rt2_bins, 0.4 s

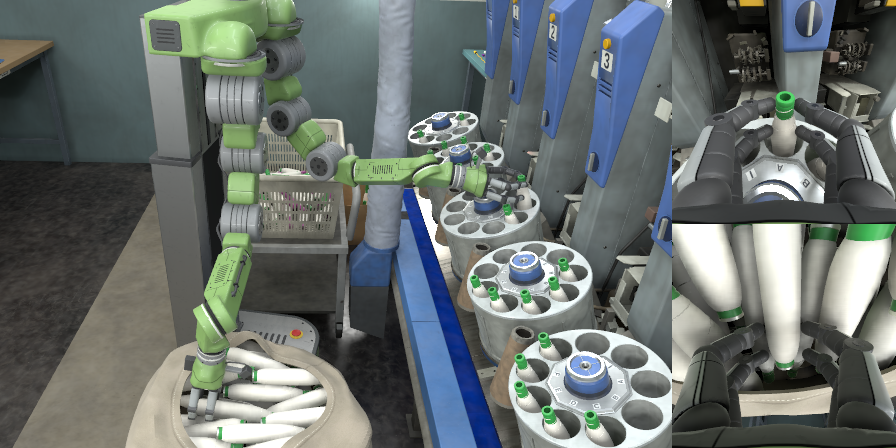R 76 -512 588, -16 -4 -99, 13 -99 2, 40, tips 18 -29 147, 18 27 146, -18 30 146, -18 -27 145. L 767 43 940, 100 1 -8, 1 -100 -6, 17, tips 18 17 145, 18 -16 144, -18 -21 146, -18 22 146. Base. Camera 464 -1323 1566, -12 86 -50, 99 15 3

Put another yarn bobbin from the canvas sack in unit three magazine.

0 128 128 127 128 128 128 188 128 127 128 128 130 129 128 131 129 128 125 129 128 128 128 128 128 128 188 128 134 129 128 121 129 128 125 128 128 130 128 128 128 128
